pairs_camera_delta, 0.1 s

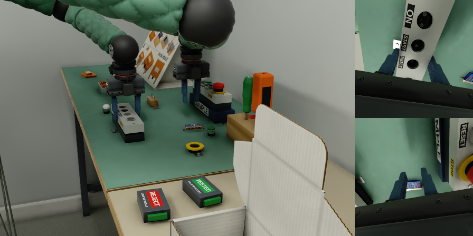R 44 -64 1419, 0 94 34, 95 -11 30, 30. L -158 -8 1345, 0 94 34, 95 -11 30, 58. Base. Camera 498, 0 -94 -34

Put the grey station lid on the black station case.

R: position x=+0 y=+0 z=+0 | L: position x=+1 y=+4 z=+1 rotation rx=+0.0 ry=+0.1 rz=-0.1 grip=-10 | base forward=+0 left=+0 turn_left=+0.0
